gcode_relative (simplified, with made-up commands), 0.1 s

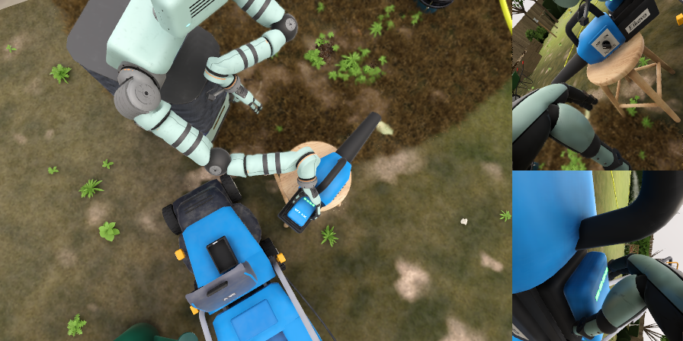R 760 -306 580, -17 -63 -76, 95 -31 4, 65, tips 11 1 104, 19 78 105, 5 79 105. L 418 -38 596, 0 0 -100, -100 0 0, 81, tips 13 10 103, 18 -89 104, 3 -89 105. Camera 641 -420 1680, -8 16 -98, 92 40 -1

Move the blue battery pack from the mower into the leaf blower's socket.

T1 G91 G1 X0.1 Y0.1 Z0.0 A0.0 B0.0 C0.0 S66.6
T1 M100 (thumb) 0.4 -1.2 -0.1
T1 M100 (index) 0.1 1.7 -0.2
T1 M100 (middle) 0.2 1.6 0.0
T2 G91 G1 X0.0 Y0.1 Z0.0
